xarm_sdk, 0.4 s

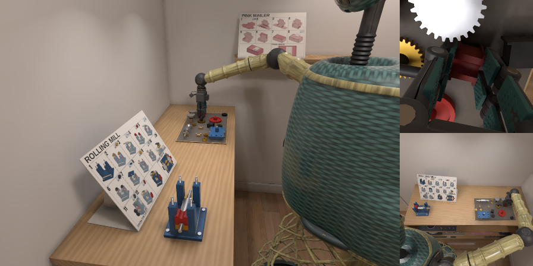R 886 -486 47, 0 0 -100, 25 -97 0, 31. Base. Camera 43 771 624, 51 -74 -44, -83 -56 -1
arm.set_servo_cartesian([886.2, -486.0, 47.1, 180.0, 0.1, 14.5])
arm.set_gripper_position(232)
base.move(0.0, 0.0, 0.0)

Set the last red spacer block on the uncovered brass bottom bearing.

arm.set_servo_cartesian([887.0, -485.4, 57.8, 180.0, 0.1, 14.5])
arm.set_gripper_position(150)
